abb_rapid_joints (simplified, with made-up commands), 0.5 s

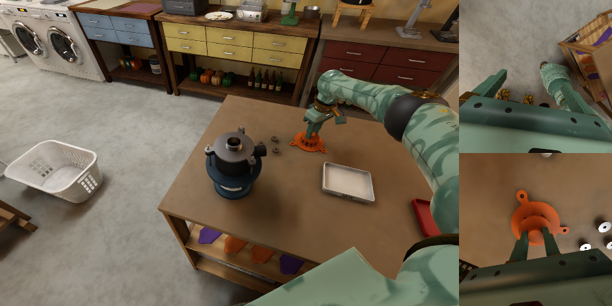R joints 74 50 -86 39 115 -85 2, 525 -550 47, 2 0 -100, -17 99 -1, 29. L joints 131 71 -106 104 154 -132 81, 404 402 358, 0 0 -100, 0 -100 0, 110. Torso joints 389. Base. Head -23 48. Camera 122 -31 574, 61 -26 -74, -39 -92 0
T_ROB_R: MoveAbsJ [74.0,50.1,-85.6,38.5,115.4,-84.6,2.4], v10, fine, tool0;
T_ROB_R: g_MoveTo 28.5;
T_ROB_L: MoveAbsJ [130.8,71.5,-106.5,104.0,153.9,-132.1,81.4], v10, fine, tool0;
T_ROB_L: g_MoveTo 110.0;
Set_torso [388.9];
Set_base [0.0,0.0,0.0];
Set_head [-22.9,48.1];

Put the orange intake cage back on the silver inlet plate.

T_ROB_R: MoveAbsJ [74.8,51.3,-85.6,40.8,115.4,-85.8,4.0], v20, fine, tool0;
T_ROB_R: g_MoveTo 0.0;
T_ROB_L: MoveAbsJ [130.8,71.5,-106.5,104.1,153.9,-132.2,81.4], v10, fine, tool0;
Set_base [0.0,-0.1,0.0];
